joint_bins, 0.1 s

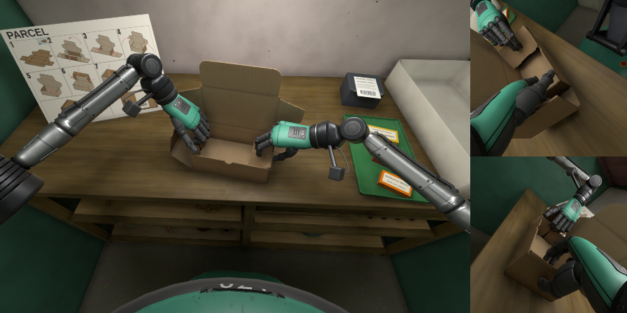R joints 29 44 -41 101 92 -48 -61, 455 -69 65, 18 32 -93, 16 92 35, 32, tips 15 23 124, 24 71 125, 6 70 126, -10 40 66, -21 39 59. L joints 51 37 -48 84 74 -88 -67, 497 181 72, 8 27 -96, 16 95 28, 0, tips 65 -96 79, 23 -80 105, 5 -84 111, -14 -78 106, -32 -69 91. Torso joints 295. Base. Head 3 50. Camera 105 4 541, 58 4 -81, 6 -100 0

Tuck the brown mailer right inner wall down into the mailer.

127 128 128 129 127 129 128 78 128 130 128 128 129 128 128 128 128 128 128 128 128 128 128 128 128 128 128 128 128 128 0 128 128 128 128 128 128 128 128 128 128 128 128 128 128 128 128 128 128 128 128 128
